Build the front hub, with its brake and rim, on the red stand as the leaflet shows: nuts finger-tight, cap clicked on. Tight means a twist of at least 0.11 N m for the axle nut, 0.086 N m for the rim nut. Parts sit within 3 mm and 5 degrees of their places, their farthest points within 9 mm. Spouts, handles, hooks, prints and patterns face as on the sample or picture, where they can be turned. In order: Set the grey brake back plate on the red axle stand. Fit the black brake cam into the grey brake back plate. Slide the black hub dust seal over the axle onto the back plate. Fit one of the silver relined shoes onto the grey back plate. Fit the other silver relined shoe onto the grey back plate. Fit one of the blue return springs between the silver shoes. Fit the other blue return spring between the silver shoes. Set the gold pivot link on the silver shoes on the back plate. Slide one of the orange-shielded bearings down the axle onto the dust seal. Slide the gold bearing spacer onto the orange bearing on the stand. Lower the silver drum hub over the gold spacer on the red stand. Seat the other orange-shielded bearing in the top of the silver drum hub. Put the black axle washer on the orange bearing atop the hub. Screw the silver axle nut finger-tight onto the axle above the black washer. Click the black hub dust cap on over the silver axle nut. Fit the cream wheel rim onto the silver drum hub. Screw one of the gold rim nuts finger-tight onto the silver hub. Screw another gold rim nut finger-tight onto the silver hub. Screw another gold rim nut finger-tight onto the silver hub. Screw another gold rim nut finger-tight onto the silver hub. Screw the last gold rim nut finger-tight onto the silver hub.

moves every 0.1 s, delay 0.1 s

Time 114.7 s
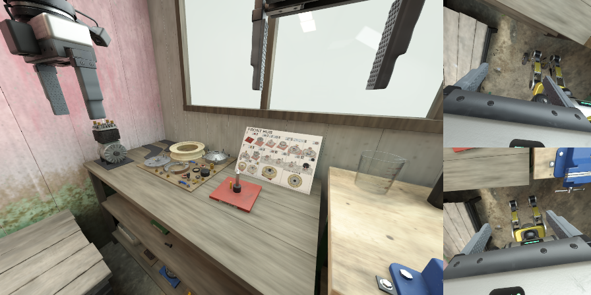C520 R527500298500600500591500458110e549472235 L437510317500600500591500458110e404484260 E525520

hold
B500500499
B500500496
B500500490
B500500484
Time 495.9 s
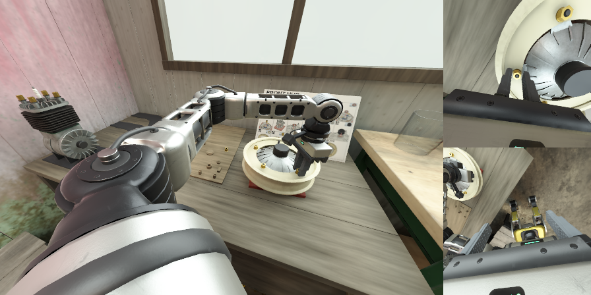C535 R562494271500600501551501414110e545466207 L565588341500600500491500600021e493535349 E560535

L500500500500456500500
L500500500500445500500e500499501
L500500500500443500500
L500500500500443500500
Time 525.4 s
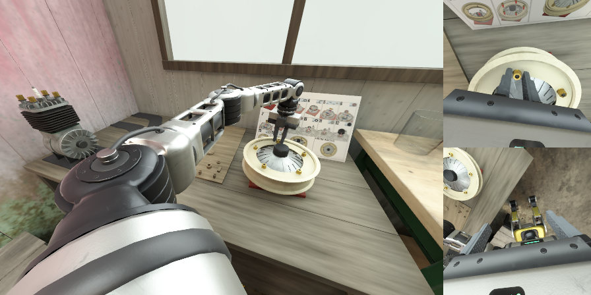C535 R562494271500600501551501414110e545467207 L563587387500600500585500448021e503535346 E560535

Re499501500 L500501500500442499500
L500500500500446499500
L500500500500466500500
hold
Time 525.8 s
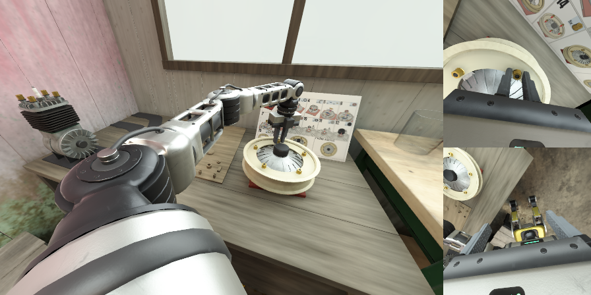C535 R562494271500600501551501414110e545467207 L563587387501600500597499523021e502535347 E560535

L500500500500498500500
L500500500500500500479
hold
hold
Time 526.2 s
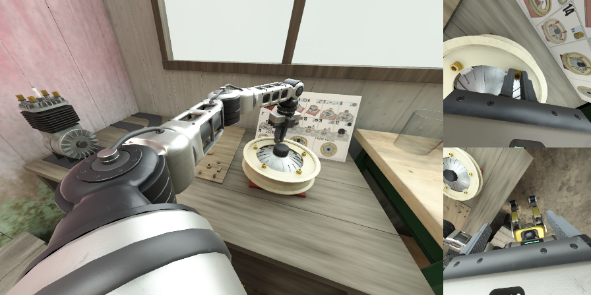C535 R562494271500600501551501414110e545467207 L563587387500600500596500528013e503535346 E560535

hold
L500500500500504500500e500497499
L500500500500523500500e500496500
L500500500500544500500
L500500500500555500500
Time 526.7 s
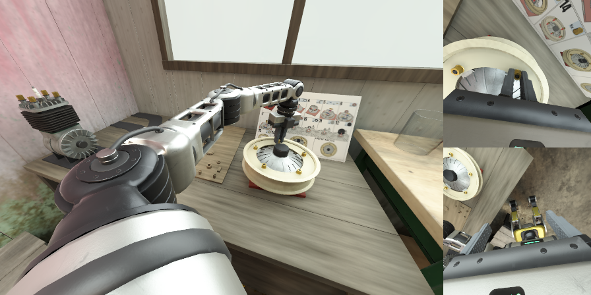C535 R562494271500600501551501414110e545466207 L563588387500600500599500515013e503534347 E560535

L500500500500557500500
L500500500500557500500
L500500500500557500500
Re500501500 L500500500500557500500e501497500
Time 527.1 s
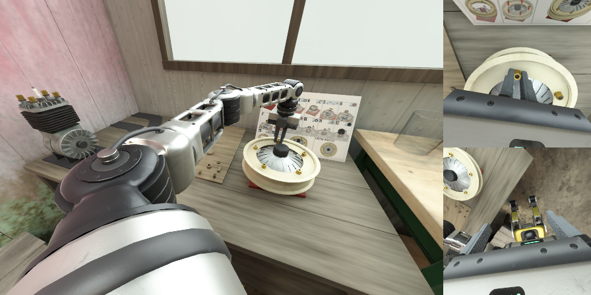C535 R562494271500600501551501414110e545466207 L563588387501600500578499438013e503535347 E560535

L500500500501557500500
L500500500501557500500
L500500500500557500500
L500500500500557500500
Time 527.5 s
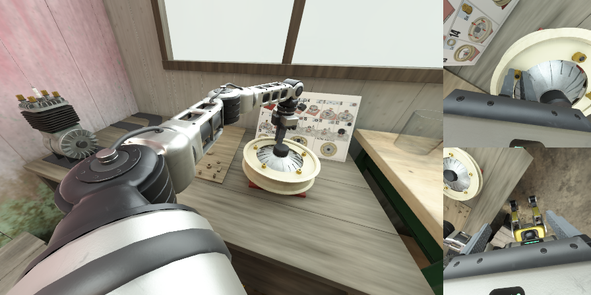C535 R562494271500600501551501414110e545467207 L563587387501600500507500400013e502534347 E560535

L500500500501558500500e500499500
L500500500501558500500
L500500500501557500500
L500500500500557500500
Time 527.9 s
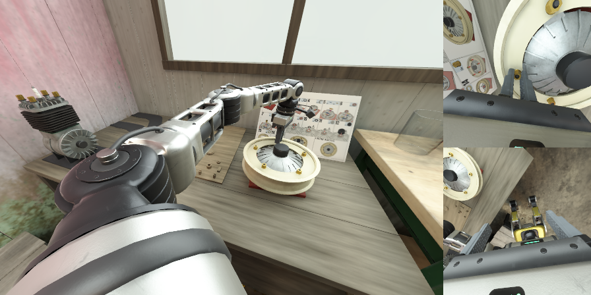C535 R562494271500600500551500414110e545467207 L563588387500600500430500428013e503535346 E560535

L500500500500557500500e500498500
Re500500500 L500500500501557500500
L500500500501557500500
L500500500500557500500
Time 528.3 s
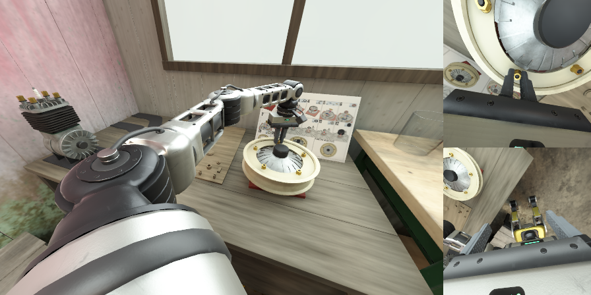C535 R562494271500600501551501414110e545466207 L563588387500600500400500503013e503535346 E560534

Re500500501 L500500500500553500500e500497500
L500500500500534500500
L500500500500513500500
hold
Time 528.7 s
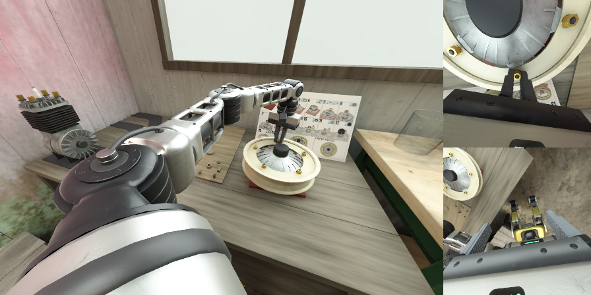C535 R562494271500600501551501414110e545467207 L563588387500600500426500567013e503534346 E560535

hold
L500500500500500500510
L500500500500500500508
hold
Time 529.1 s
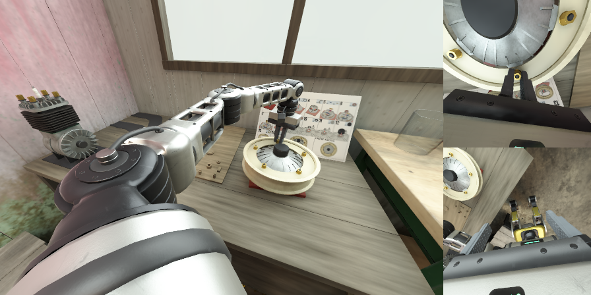C535 R562494271500600501551501414110e545467207 L563588387500600500427500569023e503534346 E560535

hold
L500500500500488500500
L500500500500465500500
L500500500500449500500
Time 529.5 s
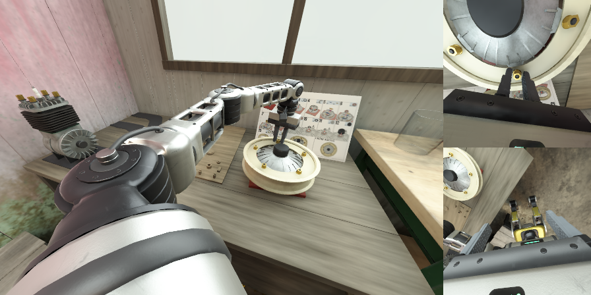C535 R562494271500600501551501414110e545467207 L563588387500600500419500559021e503534346 E560535

L500500500500444500500
L500500500500443500500e499499499
L500500500500442500500
L500500500500443500500
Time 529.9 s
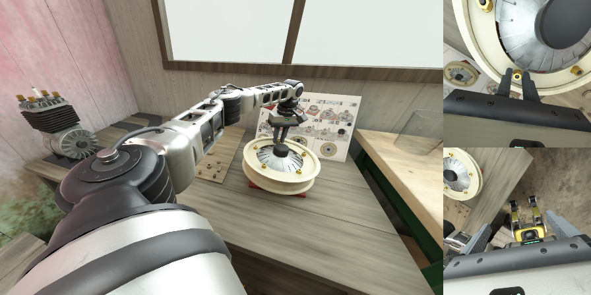C535 R562494271500600501551501414110e545467207 L563588387500600500402500481021e503535346 E560535

L500501500500443500500
Re500501500 L500500500500443500500e500498500
L500500500500443500500
L500499500500443499500
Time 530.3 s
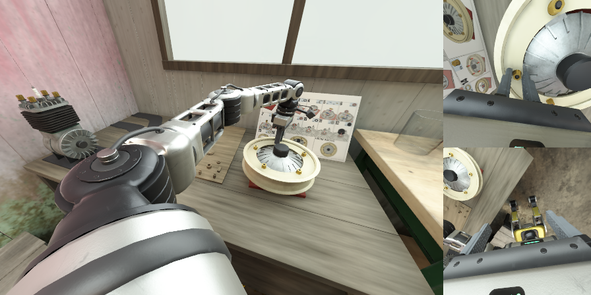C535 R562494271500600501551501414110e545466207 L563588387500600500449500414021e503535346 E560535

L500500500499442499500
L500500500499442500500e500499499
L500500500500443500500
L500500500500443500500
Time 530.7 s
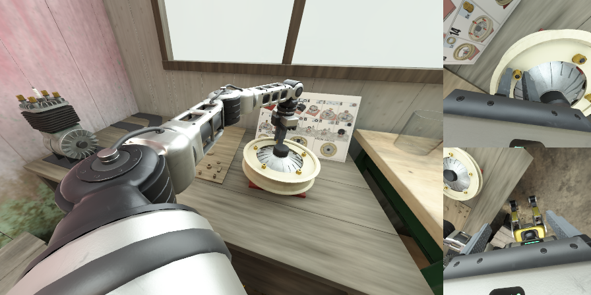C535 R562495271500600501551501414110e545467207 L563588387500600500530500405021e503535346 E560535

L500501500499443500500
Re500501500 L500500500499443500500e501498500
L500500499500443500500
L500499500500443500500
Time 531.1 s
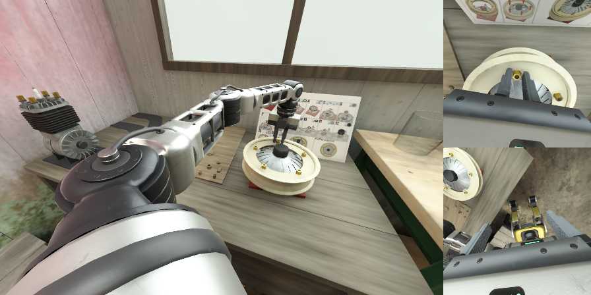C535 R562494271500600501551501414110e545466207 L563588387500600500591500458021e503535346 E560535

L500500500500443500500
L500500500500455500500
L500500500500477500500
hold
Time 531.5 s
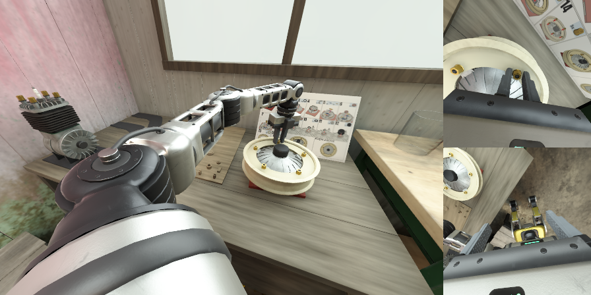C535 R562494271500600501551501414110e545466207 L563588387500600500596500527021e503536346 E560535

hold
L500500500500500500479
hold
hold
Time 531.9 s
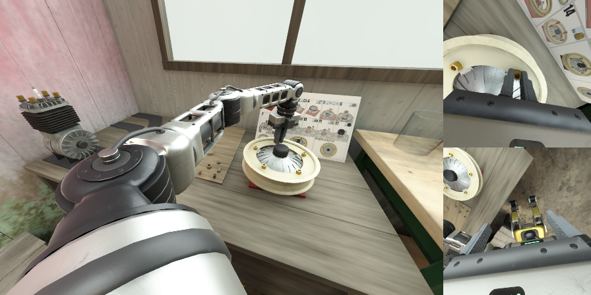C535 R562494271500600501551501414110e545466207 L563588387500600500596500529013e503536346 E560535

hold
Re500501500 L500500500500512500500e500496500
L500500500500532500500
L500500500500547500500
L500500500500551500500
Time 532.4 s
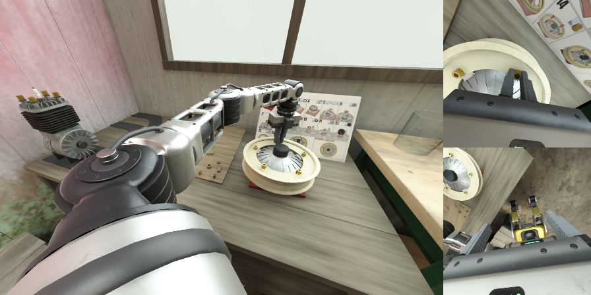C535 R562494271500600501551501414110e545466207 L563588387500600500600500508013e503535346 E560535

L500500500500552500500
L500500500500552500500
Re500501500 L500500500500552500500e500498500
L500500500500552500500
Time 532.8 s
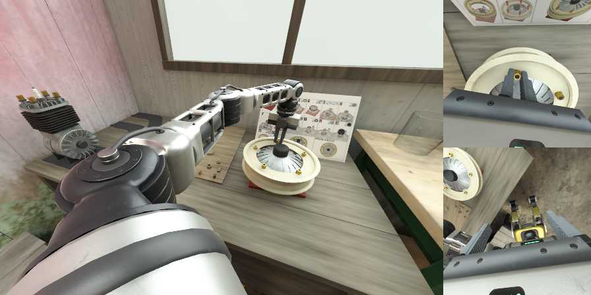C535 R562494271500600501551501414110e545466207 L563588387500600500578500438013e503535346 E560535

L500500500500552500500
L500500500501552500500
L500500500501552500500
L500501500500552500500
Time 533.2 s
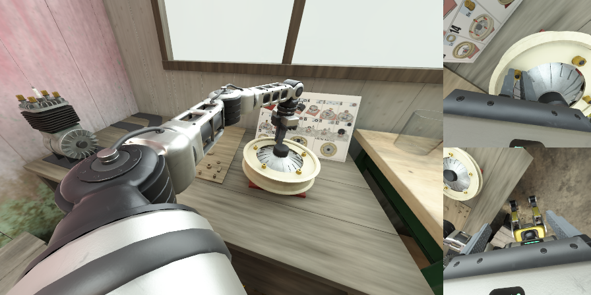C535 R562494271500600500551501414110e545466207 L563588387500600500514500401013e503535346 E560535

Re500501500 L500501500500552500500e500497500
L500500500500552500500
L500500500500552500500
L500500500501553500500
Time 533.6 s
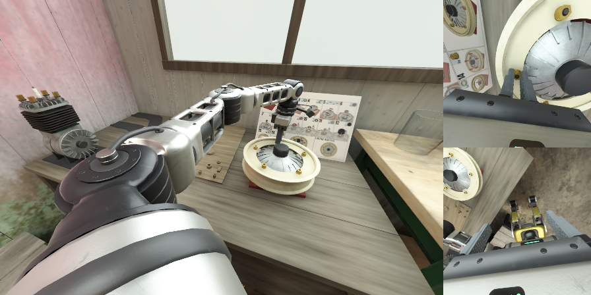C535 R562494271500600501551501414110e545467207 L563588387500600500442500419013e503534346 E560535

L500500500501553500500
L500501500500552500500
L500501500500552500500e500499500
L500500500500552500500
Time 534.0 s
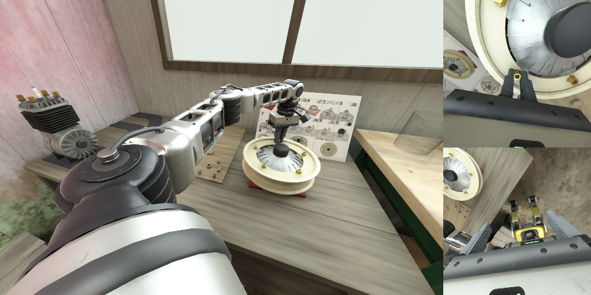C535 R562494271500600501551501414110e545467207 L563588387500600500402500482013e503535346 E560535

L500500500500552500500
L500501500500552500500
L500500500500541499500
L500500500500520499500
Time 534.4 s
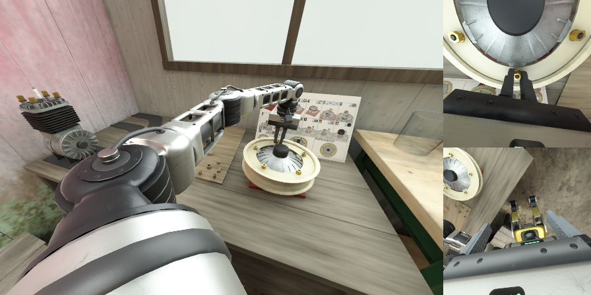C535 R562495271500600501551501414110e545466207 L563588387500600500417500555013e503536346 E560535

L500500500500505500500
hold
hold
L500500500500500500510
